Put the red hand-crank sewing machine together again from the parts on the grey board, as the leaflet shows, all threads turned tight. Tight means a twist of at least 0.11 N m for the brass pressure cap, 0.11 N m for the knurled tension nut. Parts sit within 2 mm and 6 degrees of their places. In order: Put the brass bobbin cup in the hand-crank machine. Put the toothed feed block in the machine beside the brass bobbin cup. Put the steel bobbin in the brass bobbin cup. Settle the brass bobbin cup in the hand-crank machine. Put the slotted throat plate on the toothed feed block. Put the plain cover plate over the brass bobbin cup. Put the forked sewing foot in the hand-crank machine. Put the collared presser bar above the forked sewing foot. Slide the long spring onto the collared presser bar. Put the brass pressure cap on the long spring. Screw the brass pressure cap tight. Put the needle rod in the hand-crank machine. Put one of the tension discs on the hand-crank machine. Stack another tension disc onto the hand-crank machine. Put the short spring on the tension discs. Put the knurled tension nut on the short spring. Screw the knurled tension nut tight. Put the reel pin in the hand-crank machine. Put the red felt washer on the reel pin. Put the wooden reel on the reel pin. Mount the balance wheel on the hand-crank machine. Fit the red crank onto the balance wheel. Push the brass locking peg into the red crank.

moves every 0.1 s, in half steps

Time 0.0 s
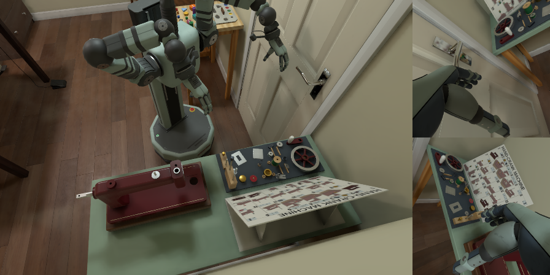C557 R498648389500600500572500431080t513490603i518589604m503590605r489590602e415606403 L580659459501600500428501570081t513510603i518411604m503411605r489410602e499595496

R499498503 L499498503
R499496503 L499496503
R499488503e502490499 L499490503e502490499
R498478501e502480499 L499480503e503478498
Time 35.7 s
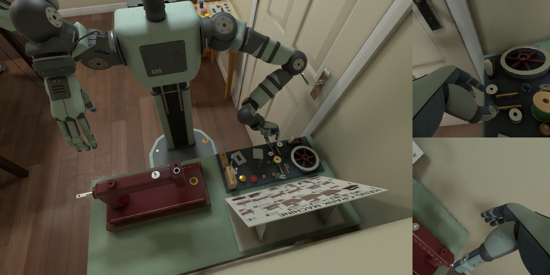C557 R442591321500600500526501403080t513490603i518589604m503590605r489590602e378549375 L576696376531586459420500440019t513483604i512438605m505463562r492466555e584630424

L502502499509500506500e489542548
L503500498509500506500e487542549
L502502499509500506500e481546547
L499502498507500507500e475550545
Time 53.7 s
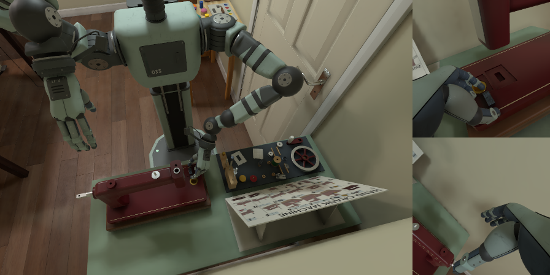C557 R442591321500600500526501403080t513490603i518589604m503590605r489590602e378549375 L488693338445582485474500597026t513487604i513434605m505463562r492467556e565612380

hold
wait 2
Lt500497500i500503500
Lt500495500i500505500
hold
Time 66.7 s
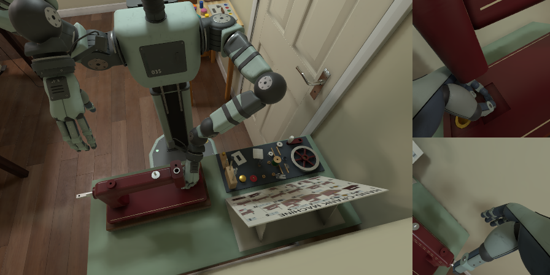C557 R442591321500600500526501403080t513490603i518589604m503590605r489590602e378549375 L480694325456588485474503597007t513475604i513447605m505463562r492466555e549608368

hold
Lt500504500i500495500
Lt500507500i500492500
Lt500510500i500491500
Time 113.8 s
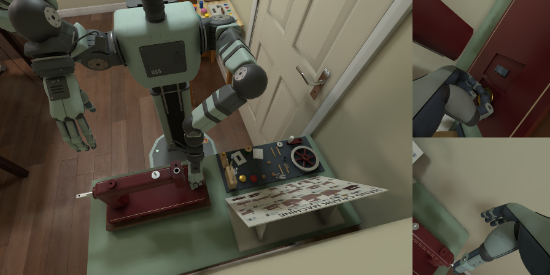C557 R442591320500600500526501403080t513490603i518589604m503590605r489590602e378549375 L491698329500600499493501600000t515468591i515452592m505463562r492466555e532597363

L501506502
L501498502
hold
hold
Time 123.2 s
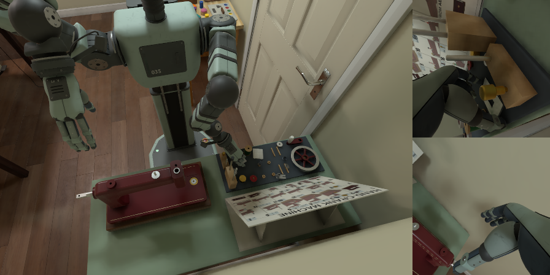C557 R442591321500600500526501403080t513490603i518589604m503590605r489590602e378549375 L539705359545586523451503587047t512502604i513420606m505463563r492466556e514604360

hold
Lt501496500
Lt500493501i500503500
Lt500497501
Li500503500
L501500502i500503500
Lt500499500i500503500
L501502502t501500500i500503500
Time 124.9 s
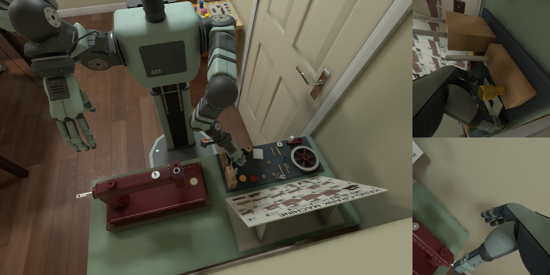C557 R442591321500600501526501403080t513490603i518589604m503590605r489590602e378549375 L539705359546586522451504587044t512502604i512428605m505463563r492466556e513605360

Lt501499500i501501500
Lt501494501i501505500m500500499r500500499
Lt501491501i501508500m500500497r500500497
Lt501491501i501509500
Lt501490501i501509500m500500497
Lt501489501i502509500m500500497r500500498
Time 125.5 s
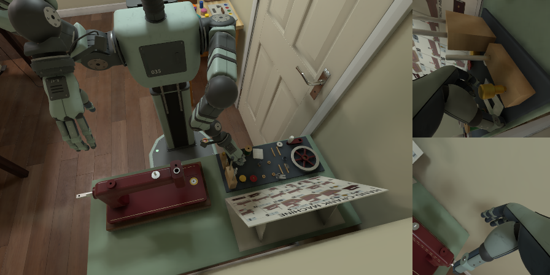C557 R442591321500600500526500403080t513490603i518589604m503590605r489590602e378549375 L538705360546586522451503587040t512500605i512432605m505463559r492466553e513605360

Lr500500498
Lm500500497r500500498
L503502501
Lm500500497r500500498
hold
L501502502
Lm500499498r500499498
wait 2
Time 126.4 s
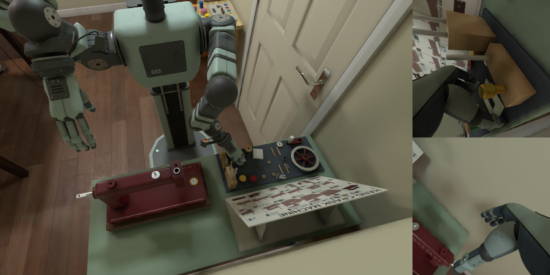C557 R442591321500600500526501403080t513490603i518589604m503590605r489590602e378549375 L539705360546586522451504587040t513500605i512433605m505462553r492465548e513605360

hold
L501500502r500499499
hold
hold
hold
L502500499
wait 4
L502498499
hold
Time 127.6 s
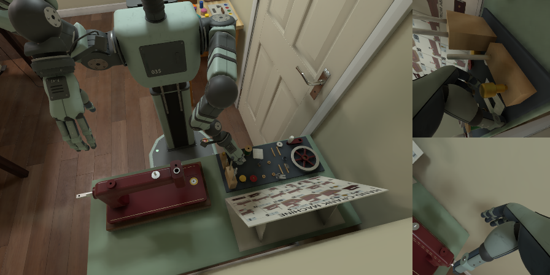C557 R442591321500600500526500403080t513490603i518589604m503590605r489590602e378549375 L539705360546586522451503587038t513500605i513436605m505462553r492464547e513604360

hold
hold
hold
L501500502
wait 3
Li500503500
Lt500494500i500497500m500501503r500501503
Lt499500500i500489500m500500505r500501505
Lt500502500i500485500m500502507r500500506
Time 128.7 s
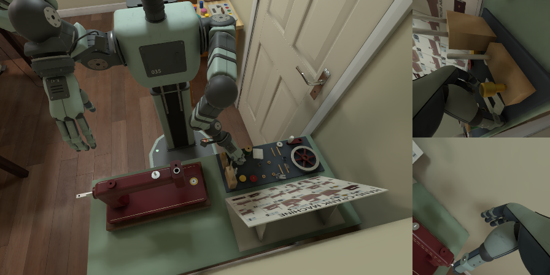C557 R442591321500600500526500403080t513490603i518589604m503590605r489590602e378549375 L538705360546586522451503587040t513499605i513430606m505463556r492465551e513604360

Lt500503500i500485500m500501506r500501505
Li500492500m500500505r500501504
L501494502i500498500
L501484502i500501500
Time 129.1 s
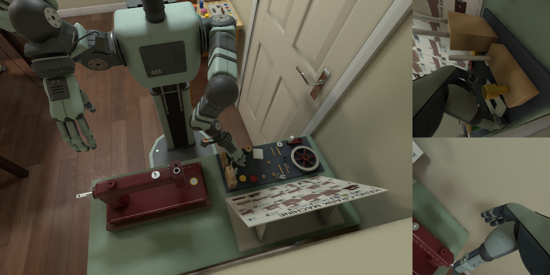C557 R442591320500600501526501403080t513490603i518589604m503590605r489590602e378549375 L539704359545586522451503587048t513502605i513419606m505463562r492466555e513604360

L501474502
L501468502t500499500
L501472502
L500484500
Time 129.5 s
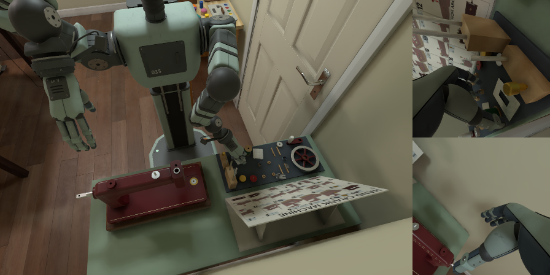C557 R442591321500600500526500403080t513490603i518589604m503590605r489590602e378549375 L539698359545586522451503587047t513501605i513420606m505463562r492466555e514598361

hold
hold
L502500503
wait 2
L502500503
hold
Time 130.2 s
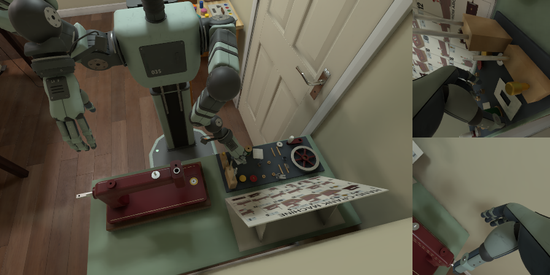C557 R442591321500600501526501403080t513490603i518589604m503590605r489590602e378549375 L539698359545586522451503587047t513501605i513420606m505463562r492466555e514597361

L501500502501500502500
hold
hold
L501502504
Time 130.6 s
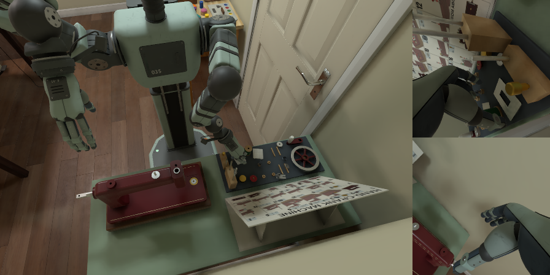C557 R442591321500600500526501403080t513490603i518589604m503590605r489590602e378549375 L539698359545586523451502587047t513501605i513420606m505463562r492466555e515597361

L501506504
L499508503
L499508503499502498500
L499508506
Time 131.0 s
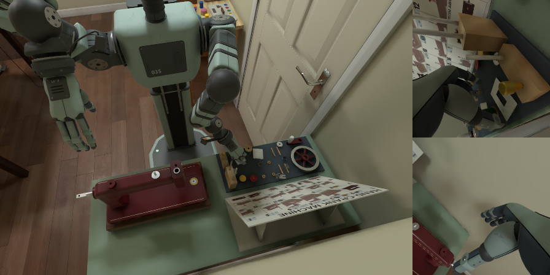C557 R442591320500600501526501403080t513490603i518589604m503590605r489590602e378549375 L539700360546586522452503587047t513501605i513420606m505463562r492466555e514599361

L499510506
L501510504
L499510503
L499510503
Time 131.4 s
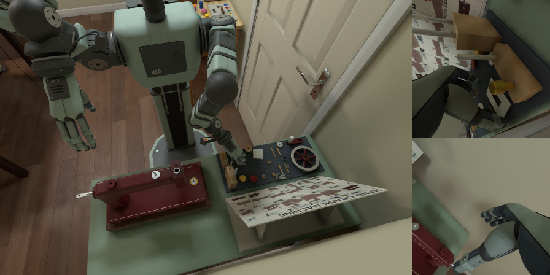C557 R442591321500600500526501403080t513490603i518589604m503590605r489590602e378549375 L538703360546586522452503587047t513501605i513420606m505463562r492466555e513602360

L501510504
L501508504500502500500
L501506504
L499504503
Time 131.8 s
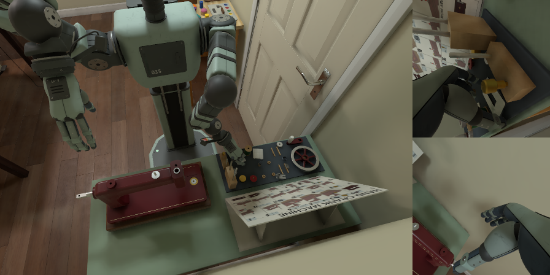C557 R442591321500600501526501403080t513490603i518589604m503590605r489590602e378549375 L538704360546586522452503588047t513501605i513420606m505463562r492466555e512604360

L501504502
L501504502
hold
L499502503
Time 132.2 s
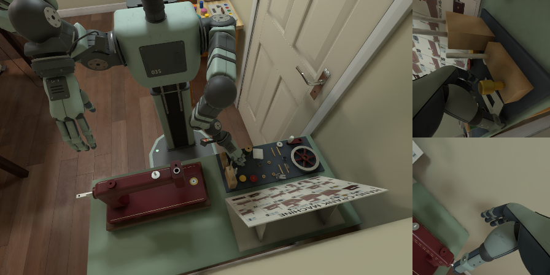C557 R442591321500600500526501403080t513490603i518589604m503590605r489590602e378549375 L538705360546586522452503588047t513501605i513420606m505463562r492466555e512604360

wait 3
Lt500497500i500504500
Lt500496500
Li500504500
Lt501496500i500504500
Li500504500
Lt501496500i500505500
L502502503i500505500
Lt501501500i501505500
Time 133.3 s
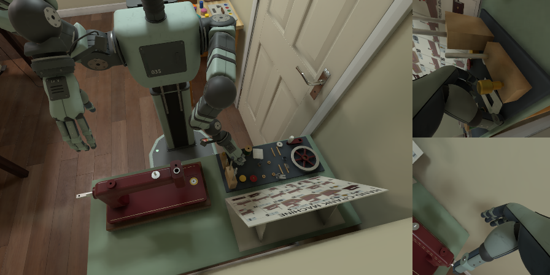C557 R442591321500600500526500403080t513490603i518589604m503590605r489590602e378549375 L538705360546586522452503588040t512497604i512427605m505463562r492466555e512605360

Li501505500
Li501505500
Li500506500
hold
Li500502500
Lt500496500i501504500
Lt501492500i502507500m500500497r500500498
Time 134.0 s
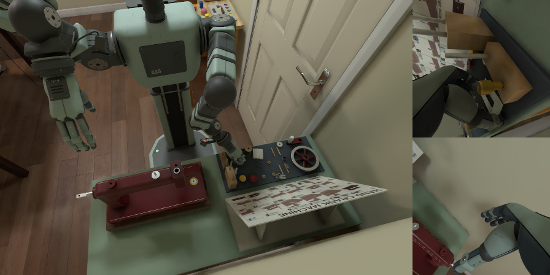C557 R442591321500600501526501403080t513490603i518589604m503590605r489590602e378549375 L538705360546586522452503588039t512498604i512429605m505463562r492466555e512605360

hold
Lt501492500i502509500r500500497
L501502502t501491500i501510499m500500497
Lt500489500i501511499r500500498
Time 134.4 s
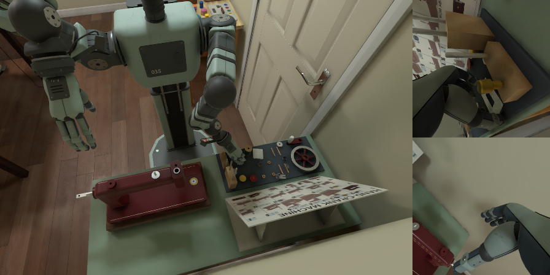C557 R442591321500600500526500403080t513490603i518589604m503590605r489590602e378549375 L538705360546586522452503588038t512497604i512430605m505463559r492466553e512605360

Lm500500497r500500498
hold
Lt501489500m500500497r500500498
L501500502
Lm500500498r500500498
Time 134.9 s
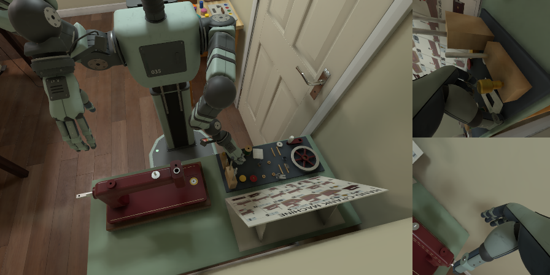C557 R442591321500600500526501403080t513490603i518589604m503590605r489590602e378549375 L538705361546586522452503588036t512496604i512434605m505463555r492466550e512605360

hold
Lm500499498r500499498
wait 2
L501486502
L500470500500504500500r500499499
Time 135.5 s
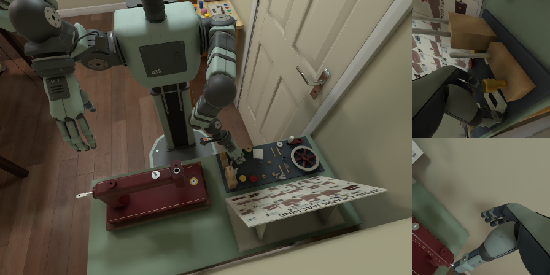C557 R442591320500600501526501403080t513490603i518589604m503590605r489590602e378549375 L538703360546586521453503588027t513490605i513439604m505462553r492465548e512604360

L498452501500512500500t500489499i501509499
L494438502501520502500t500491499i501508499
L488432501501526502500t499501500i499497501m500501510r500502509
L491456501500520500500t500500501i499498502r500502509
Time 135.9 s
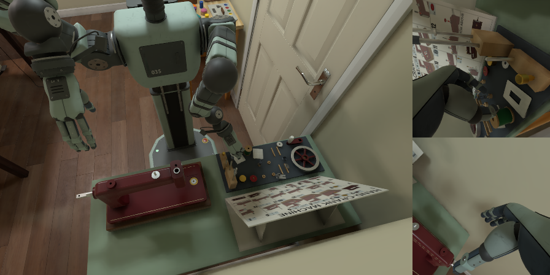C557 R442591321500600500526500403080t513490603i518589604m503590605r489590602e378549375 L536690360549586514467503594017t513483604i513443604m506463557r492466551e511591362

Lt500498501i499500502
L501500502i500504500
L501500502t500494500i500506500
Lt500494500i501507500
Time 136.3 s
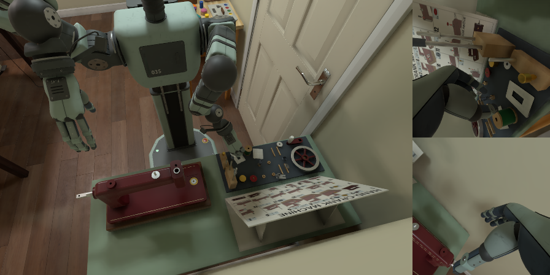C557 R442591320500600501526501403080t513490603i518589604m503590605r489590602e378549375 L536690360549586514469503595012t513479605i513446606m505463562r492466556e511590362

Lt499494500
Lt500495500i501506500
Lt500495500i501507500
Lt500495500i500506500
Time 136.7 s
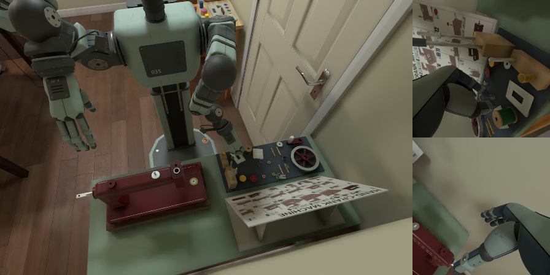C557 R442591321500600500526500403080t513490603i518589604m503590605r489590602e378549375 L536690360549586514469503595003t513473605i514453606m505463562r492466556e511590362

Lt500495500i501506499
Li500502499
L504508502500496500500t500502500i499493500
L508518502500490500500t500506500i499488500
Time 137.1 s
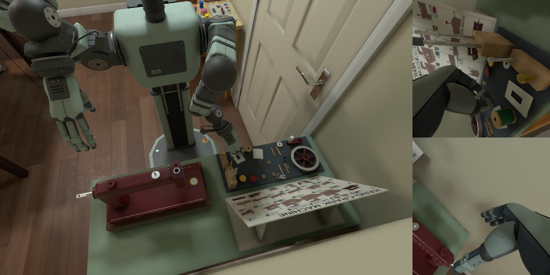C557 R442591321500600500526501403080t513490603i518589604m503590605r489590602e378549375 L537691360549586515467503594000t513471605i514454605m505463562r492466556e511590362

L509524503500484500500t500510500i499486500
L509526503500480500500t500511500i499487500
L507524503500482500500t500512500i499488500
L505522504500486500500t500512500i500488500
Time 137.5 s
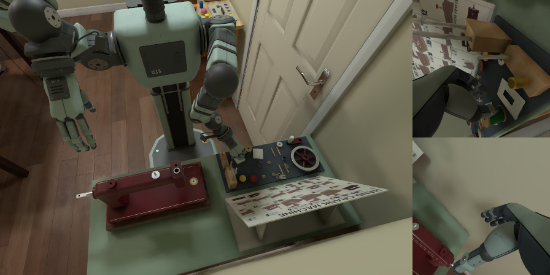C557 R442591320500600501526501403080t513490603i518589604m503590605r489590602e378549375 L538697360546586521454502589020t513483605i513438605m505463562r492466556e512595361

L503516505500492500500t500512500i500489500
Lt500512500i500489500
L499500503t500512500i500489500
Lt500510500i500491500
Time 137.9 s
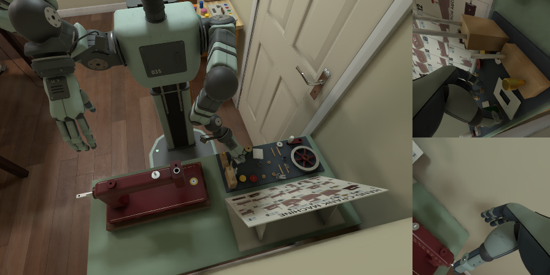C557 R442591321500600500526501403080t513490603i518589604m503590605r489590602e378549375 L538698360546586523452502588041t513497605i513424606m505463562r492466556e512597361

hold
hold
hold
L500500500
hold
